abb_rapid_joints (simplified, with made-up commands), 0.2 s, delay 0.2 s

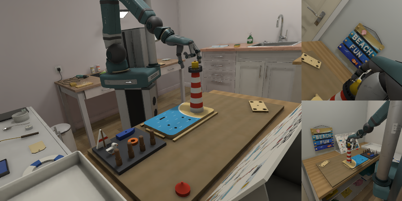R joints -70 -1 135 -6 0, 208 450 1101, 9 24 -97, 33 91 26, 45, tips 15 7 125, 15 91 125, 7 44 74. Torso joints 670. Base. Camera 1002 603 1239, -86 -39 -34, -37 92 -12
MoveAbsJ [-70.0,-1.3,135.5,-6.2,-0.1], v10, fine, tool0;
g_MoveTo 45.5;
Set_thumb [15.1,6.6,124.8];
Set_index [14.8,90.7,124.7];
Set_middle [6.5,43.5,74.4];
Set_torso [669.6];
Set_base [0.0,0.0,0.0];

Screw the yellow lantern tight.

MoveAbsJ [-70.0,-2.8,133.5,-2.0,-1.9], v100, fine, tool0;
g_MoveTo 41.9;
Set_thumb [15.1,8.6,124.8];
Set_index [14.8,84.4,125.5];
Set_middle [6.5,43.5,74.5];
